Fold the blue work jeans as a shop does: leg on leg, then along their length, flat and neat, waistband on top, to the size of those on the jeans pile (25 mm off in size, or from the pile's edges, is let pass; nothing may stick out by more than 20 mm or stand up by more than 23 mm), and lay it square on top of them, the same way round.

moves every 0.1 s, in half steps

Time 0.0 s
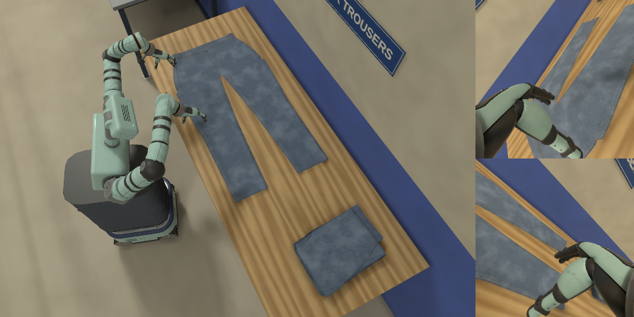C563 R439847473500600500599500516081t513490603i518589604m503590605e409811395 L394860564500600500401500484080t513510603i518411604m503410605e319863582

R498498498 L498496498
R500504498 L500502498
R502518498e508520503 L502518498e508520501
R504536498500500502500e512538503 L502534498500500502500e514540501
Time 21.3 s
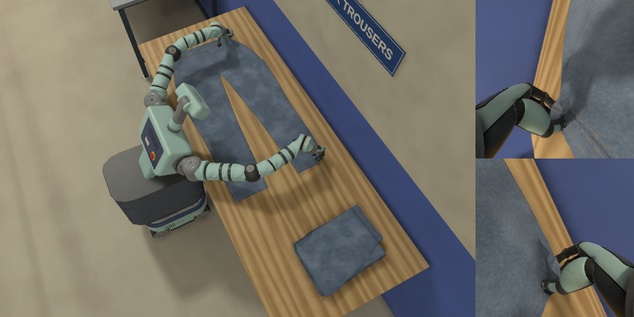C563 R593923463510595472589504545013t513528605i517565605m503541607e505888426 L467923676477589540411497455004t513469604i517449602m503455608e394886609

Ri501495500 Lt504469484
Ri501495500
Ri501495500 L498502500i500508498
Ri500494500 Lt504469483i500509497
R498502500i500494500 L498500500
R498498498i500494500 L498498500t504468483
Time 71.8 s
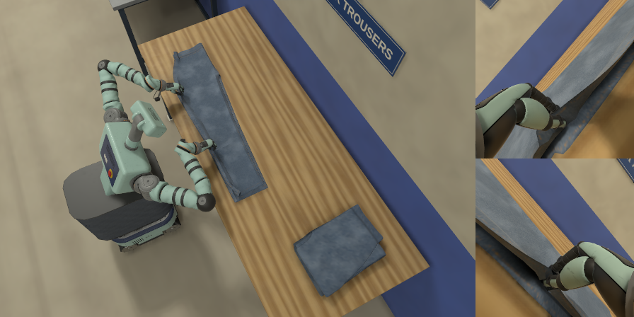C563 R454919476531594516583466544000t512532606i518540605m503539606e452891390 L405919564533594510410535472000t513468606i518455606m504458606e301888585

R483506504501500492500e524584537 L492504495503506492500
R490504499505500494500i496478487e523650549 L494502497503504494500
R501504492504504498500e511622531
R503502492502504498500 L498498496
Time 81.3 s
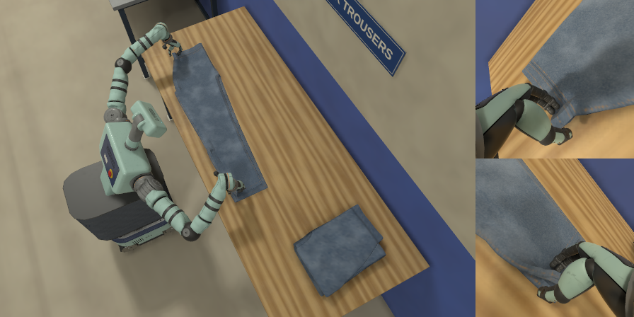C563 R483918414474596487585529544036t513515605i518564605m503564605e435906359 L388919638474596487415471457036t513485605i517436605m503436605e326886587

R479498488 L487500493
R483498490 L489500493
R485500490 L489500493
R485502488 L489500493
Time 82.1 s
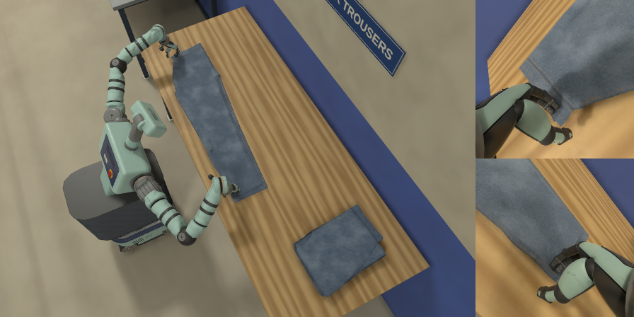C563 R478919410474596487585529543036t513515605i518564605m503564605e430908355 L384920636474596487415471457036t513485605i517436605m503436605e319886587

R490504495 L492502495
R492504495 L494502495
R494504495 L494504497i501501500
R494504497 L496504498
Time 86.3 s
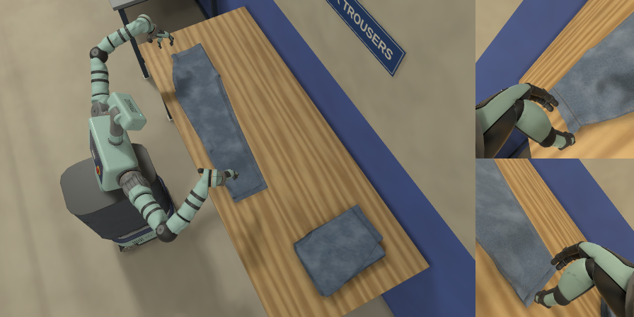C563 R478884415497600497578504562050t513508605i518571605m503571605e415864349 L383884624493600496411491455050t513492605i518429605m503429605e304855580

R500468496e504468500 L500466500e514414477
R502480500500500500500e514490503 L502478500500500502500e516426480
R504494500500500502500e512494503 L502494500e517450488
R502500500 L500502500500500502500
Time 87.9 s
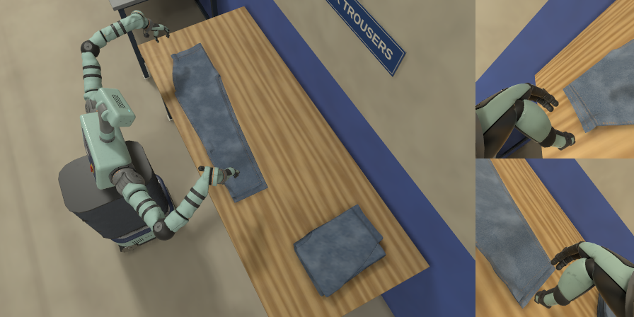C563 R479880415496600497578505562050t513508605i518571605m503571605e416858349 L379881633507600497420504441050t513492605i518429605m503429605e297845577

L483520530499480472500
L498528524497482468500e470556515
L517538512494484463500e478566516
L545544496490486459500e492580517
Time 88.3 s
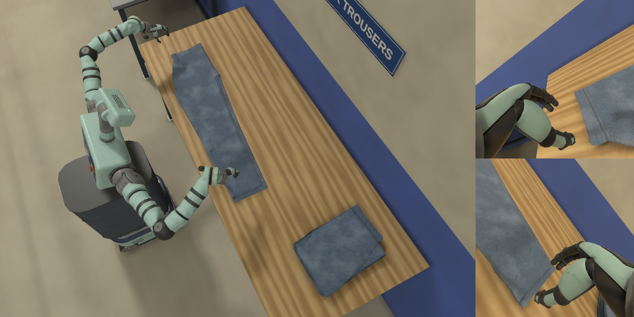C563 R479880415496600497578505562050t513508605i518571605m503571605e416858349 L380887639531595497432520429050t513492605i518429605m503429605e290858581

L572550479487488452500e508588519
Re506506503 L609550453481492446500e530596519
L645536414478504440500e559604518
L675508363474520435500e583598512
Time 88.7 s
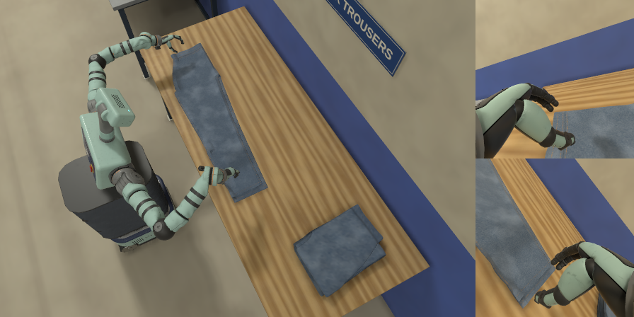C563 R479880415496600497578505562050t513508605i518571605m503571605e416858349 L405898628565575486446533423050t513492605i518429605m503429605e297878585

L689474302471536433500e608586505
L685438239469554431500e629570495
L655406178467576432500e648548485
L600384140470592439500e660518472
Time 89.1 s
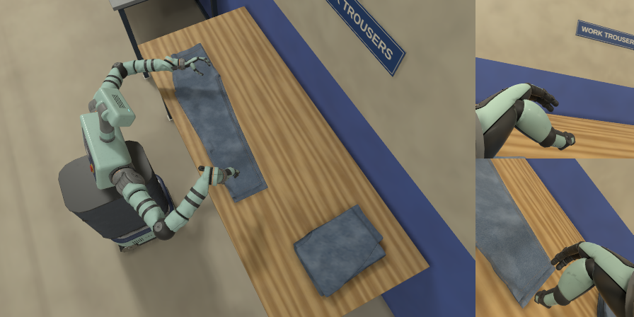C563 R479880415496600497578505562050t513508605i518571605m503571605e416858349 L445885572577529443437546437050t513492605i518429605m503429605e324894584

L548384159485592452500e657480461
L513400206506584464500e645444456
L488424240521578470500e634420447
L464452257532574477500e621406438
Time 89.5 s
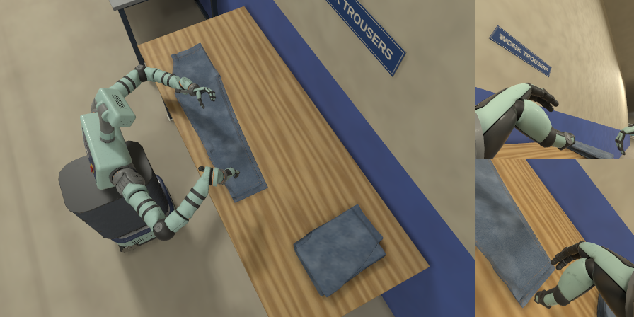C563 R479880414496600497578505562050t513508605i518571605m503571605e415858349 L451863503532512406427566484050t513492605i518429605m503429605e357885574

L440478273544572482500e604396428
L424508299556570487500e586390420
L416534331565564492500e569384412
L419556369571554495500e552382407
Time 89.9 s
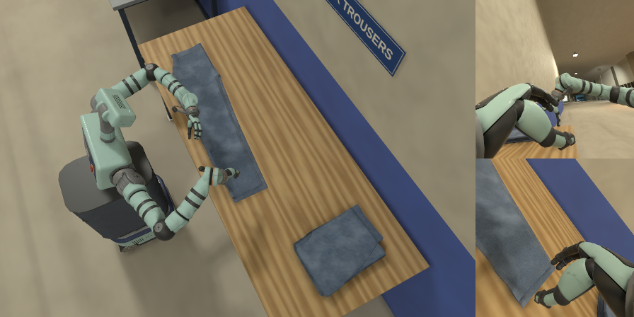C563 R479881414496600497578505562050t513508605i518571605m503571605e415858349 L434866457484549414442566548050t513492605i518429605m503429605e376862557

L429570408577544496500e533390407
L443574446581532494500e517398409
L460570478579522492500e505406410
L476560502577514492500e497416411
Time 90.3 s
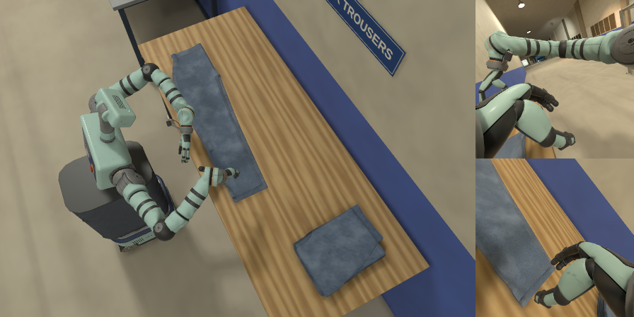C563 R479880414496600497578505562050t513508605i518571605m503571605e416858349 L421884444469587462462525589050t513492605i518429605m503429605e381840537

L488548519573508489500e490430419
L499534532566502486500
L506520537558498486500
L510508537548496485500
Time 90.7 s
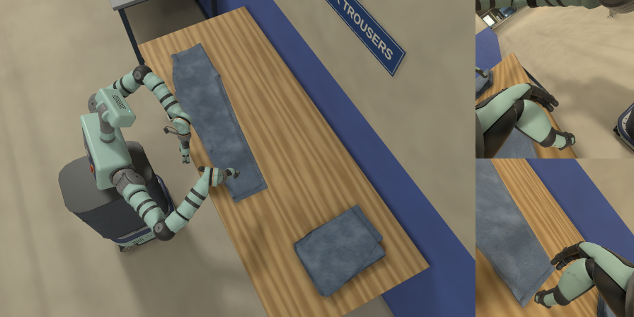C563 R479881414496600497578505562050t513508605i518571605m503571605e416858349 L421894452476596510464481591050t513492605i518429605m503429605e378825521

L511500533540494486500e484472458
L510496525529494489500
L506496517519496494500
L501496510510498497500
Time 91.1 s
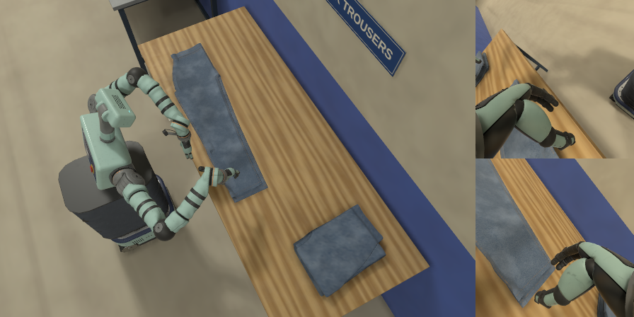C563 R479880414496600497578505562050t513508605i518571605m503571605e416858349 L424894459482593532458463583050t513492605i518429605m503429605e374820513

hold
hold
L496496500
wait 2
L496496502
hold
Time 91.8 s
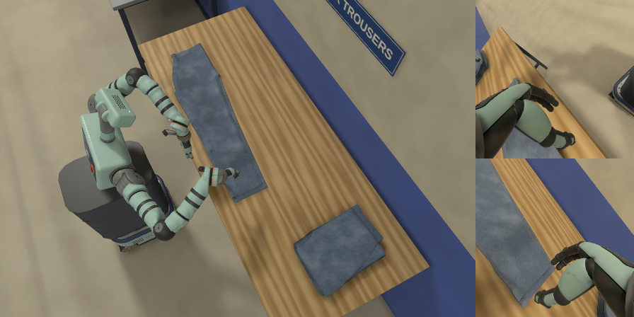C563 R479880414496600497578505562050t513508605i518571605m503571605e416858349 L424894459482593534458462582050t513492605i518429605m503429605e374819513

hold
hold
R498496502
R503496506502506496500
R513496513509514493500
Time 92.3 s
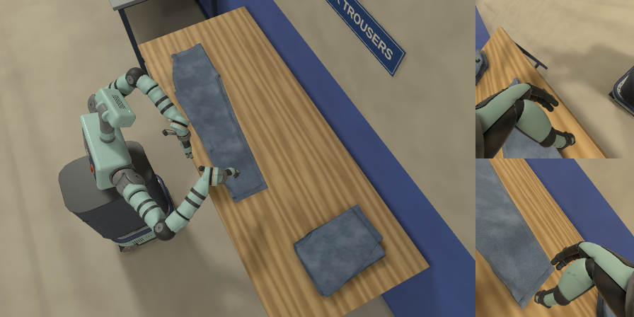C563 R480880415497600498579503561050t513508605i518571605m503571605e416858349 L424894459482593533458462582050t513492605i518429605m503429605e374819513

R524494522515518487500e508506505
R533490531524522482500e508506505
R538482540530526477500e510512505
R541476550539524474500e511510507
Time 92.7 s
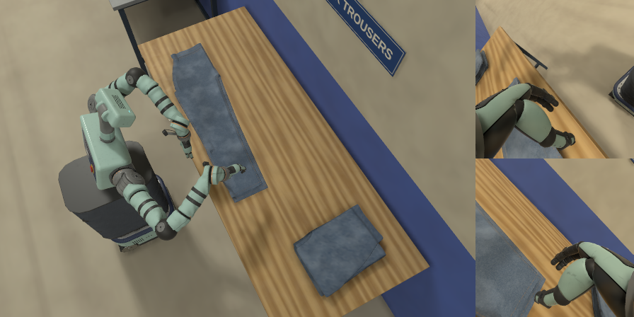C563 R488879422510598514588484545050t513508605i518570605m503571605e417859350 L424894459482593533458462582050t513492605i518429605m503429605e374819513

R538466564547518469500e513510509
R526454577554510467500e513510509
R511444588560496466500e517516512
R495440594560482466500e519518514
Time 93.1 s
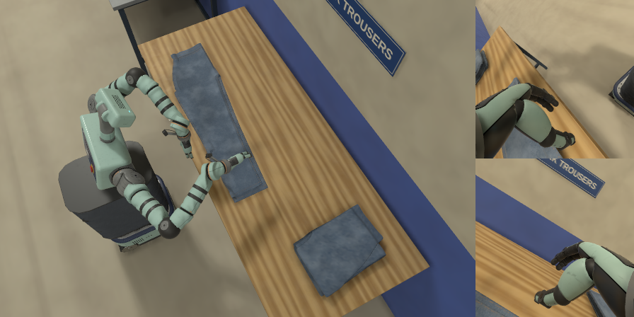C563 R495869440533581549583451526050t513508605i518570605m503571605e420861352 L424894459482593533458462582050t513492605i518429605m503429605e374819512

R481438595552466463500e522516518
R473442592538454458500e529520527
R463456587525446452500e535526534
R450476581513440451500e536526540
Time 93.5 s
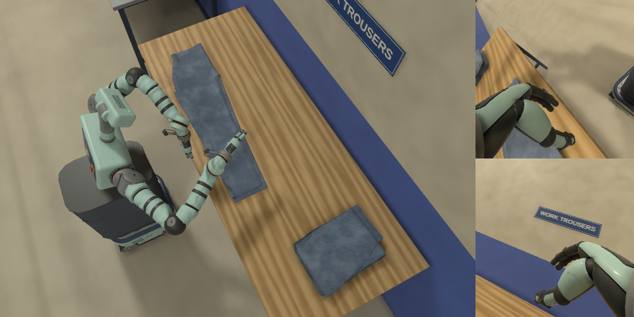C563 R490857460531552580554421530050t513508605i518570605m503571605e425864357 L424894459483593533458462582050t513492605i518429605m503429605e374819512

R436504578500436456500e536524542
R425528571490434461500e534520544
R420552558479436468500e533516548
R421570544469438473500e530510545
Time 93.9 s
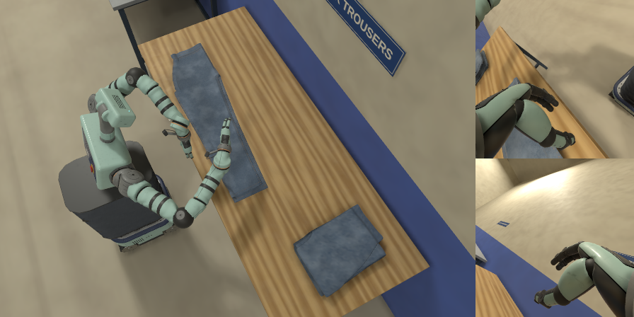C563 R474863476505552586510414551050t513508605i518570605m503571605e432868366 L424894459482593533458462582050t513492605i518429605m503429605e374819512

R429580529462442478500e526506543
R440582514459448484500e522502540
R451578503457456488500e520500540
R462570494459464490500e517500536
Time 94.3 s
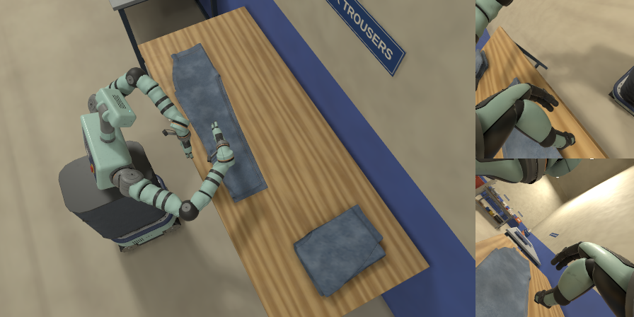C563 R460882479484575565475434571050t513508605i518570605m503571605e437868374 L424894459482593533458462582050t513492605i518429605m503429605e374819512

R473556489465474492500e513500529
R481542488470482495500e512500525
R487528493478486498500
R494512495488492499500
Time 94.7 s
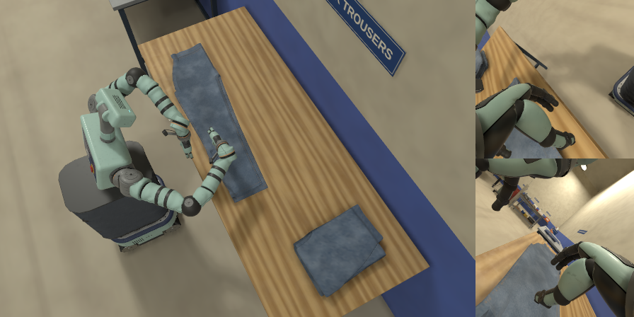C563 R456894476479587544461451578050t513508605i518570605m503571605e439868378 L424894459482593533458462582050t513492605i518429605m503429605e374819512

hold
hold
hold
R496498502
B500499500
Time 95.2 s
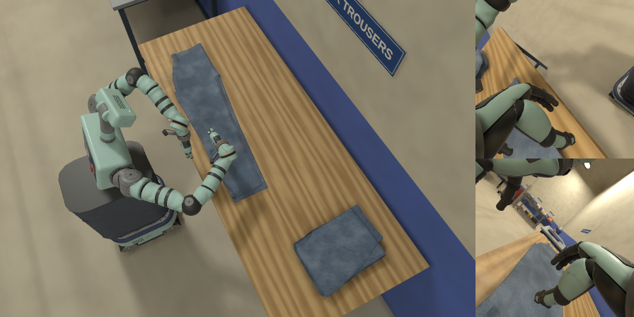C563 R456894476478588542460453578050t513508605i518570605m503571605e439868379 L424894459482593533458462582050t513492605i518429605m503429605e374819512

B502494500
B506485500
B510475501
B514466501
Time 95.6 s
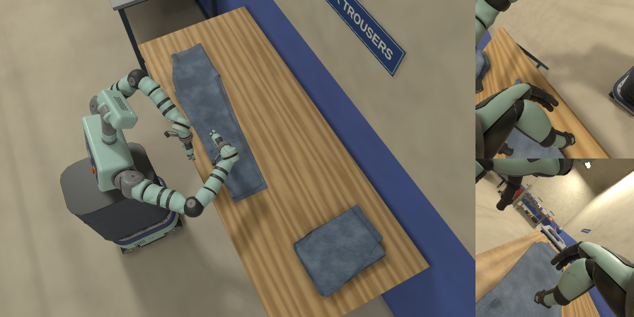C563 R460894472479588542460453579050t513508605i518570605m503571605e444868374 L428893456483593533458463583050t513492605i518429605m503429605e379819508

B518458501
B520451501
R498496498 L498498498 B522446502
B524443502
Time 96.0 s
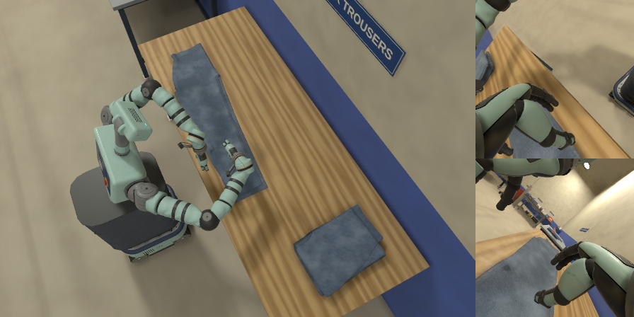C563 R478894457478588542459453578050t513508605i518570605m503571605e461868360 L446894441482593533457462582050t513492605i518429605m503429605e396819493

B525440501
B525439501
B525441502
B523444502
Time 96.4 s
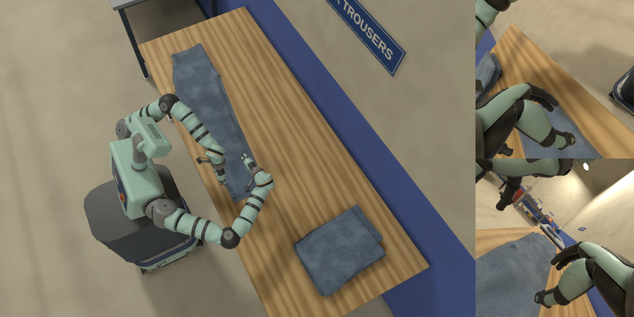C563 R500894438478588542459453578050t513508605i518570605m503571605e484868342 L468894422482592533457462582050t513492605i518429605m503429605e417819475

B521448501
B519455501
B516462501
B512470501
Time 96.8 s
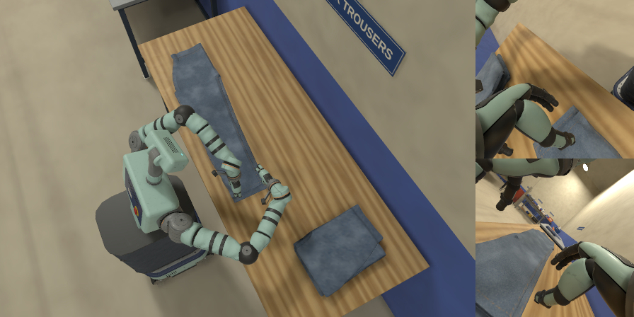C563 R517894424478588542459453578050t513508605i518570605m503571605e501868328 L485894408482593533457462582050t513492605i518429605m503429605e434819461

B508480501
B504490500
hold
hold
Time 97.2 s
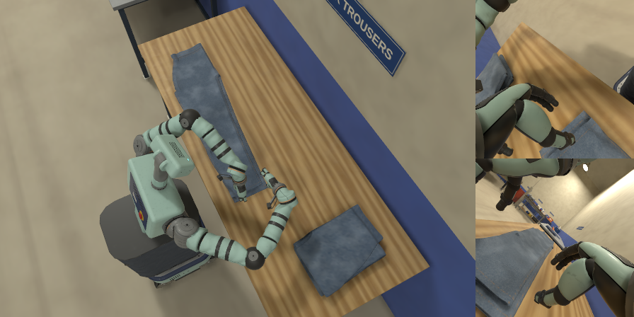C563 R521894421478588542459453578050t513508605i518570605m503571605e505868324 L490894404482593533457462582050t513492605i518429605m503429605e438819457

hold
hold
hold
hold
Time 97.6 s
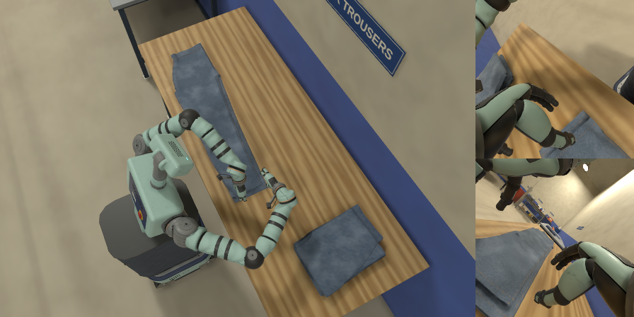C563 R521894421478588542459453578050t513508605i518570605m503571605e505868324 L490894404482593533457462582050t513492605i518429605m503429605e438819456

hold
hold
Le511514509
Le518524522
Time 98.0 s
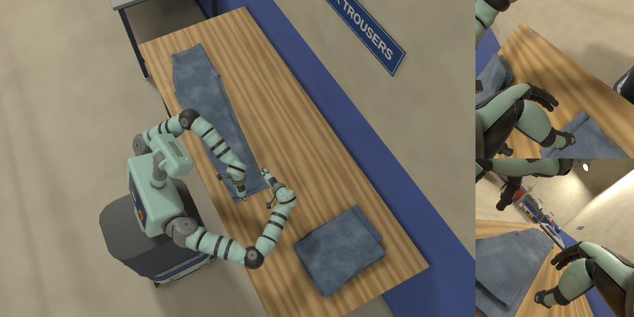C563 R521894421478588542459453578050t513508605i518570605m503571605e505868324 L489894404482593533457462582050t513492605i518429605m503429605e439820457

Le521532528
R498500502t500496500i500504500m500504500 L498500502t500503500i500496500m500496500e521534526
R496506502502500500500t500495500i500505500m500505500 L496506502502500500500t500505500i500495500m500495500e517526514
R496510502504500502500 L496514502t500504500e512516501
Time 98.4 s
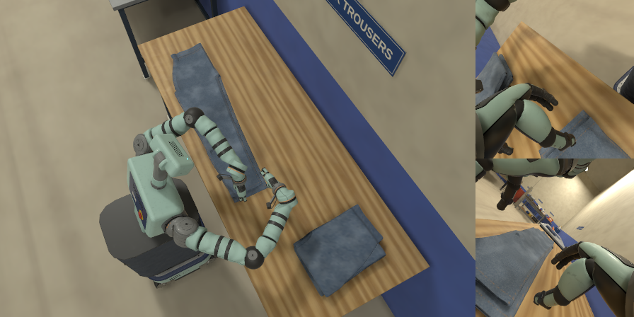C563 R521895421478588542459452578056t512505605i518574605m503574605e505869324 L489895404482592534457462582055t513495605i518426605m503426605e442825462

R496516500506500503500 L494520501504500502500
R496522502506500503500 L494522503504500502500
R496526502506502503500 L496526504504500502500
R496528502506502503500 L496530504506502503500
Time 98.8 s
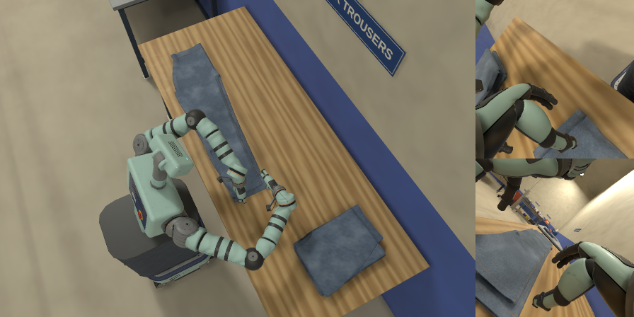C563 R521900421476585546460448576060t512503605i518575605m503576605e505872323 L489900405480591536457459580059t513496605i518425605m503425605e444827461

R496528502506500503500 L496530504506502503500
R496528504508500503500 L496530504506500503500
R496528504508500503500 L496530504506500503500
R496530502508500503500 L496530504506500503500
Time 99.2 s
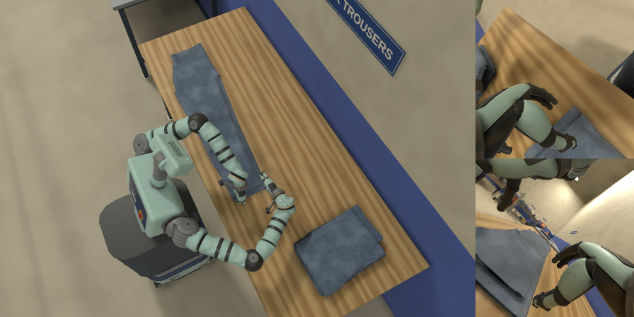C563 R521907422474582551462443573060t512503605i518575605m503576605e505878323 L488908406478589541459454579059t513496605i518424605m503425605e446830459

R496528502508502505500 L494530503506500501500
R498526504506502505500 L494528503506502501500
R496524504506500503500 L496526504504502502500
R496524502506500503500 L496524504504500502500
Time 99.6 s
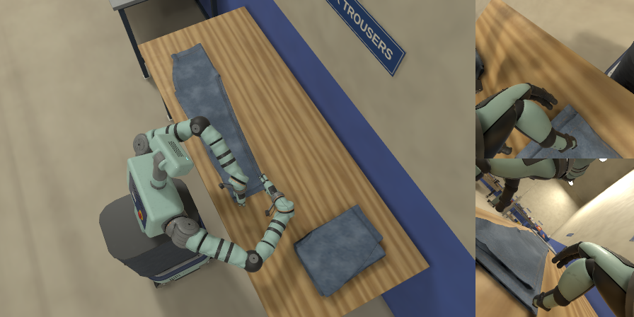C563 R520914422471578555464438570060t512503605i518575605m503576605e504884323 L488915406477586545461450577059t513496605i518424605m503425605e448834457

R496520502 L496520504
R496512502504500500500 L496514502502500500500
R496504500 L496506502502500500500
hold
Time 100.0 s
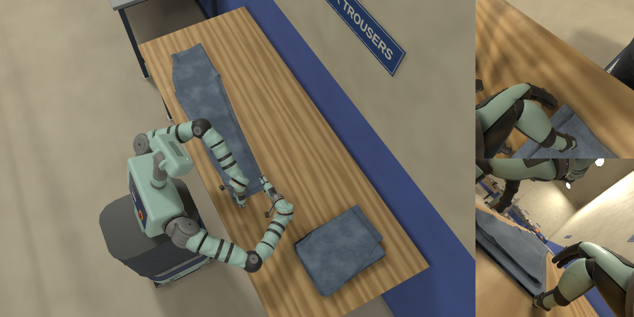C563 R520918423471576557465435568060t512503605i518575605m503576605e504887323 L488919407476585546461448576059t513496605i518424605m503425605e449835455

R498496502
hold
R496498502498500500500
R496498502492500497500 L496498502496500498500
